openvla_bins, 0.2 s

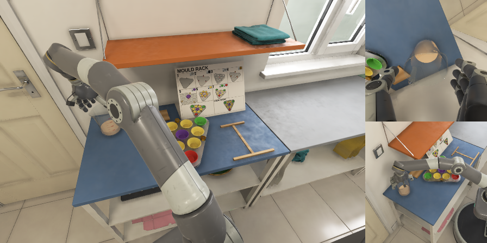R -403 -66 814, 9 56 82, -92 -26 28, 136, tips 0 -81 176, 30 78 178, 0 79 178, -30 79 178. Base. Head -31 42. Camera 1420, 0 -74 -67

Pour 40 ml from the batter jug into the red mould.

129 138 142 128 132 130 229 128 128 128 128 128 128 128 128 128 128 128 128 128 128 128 128 128
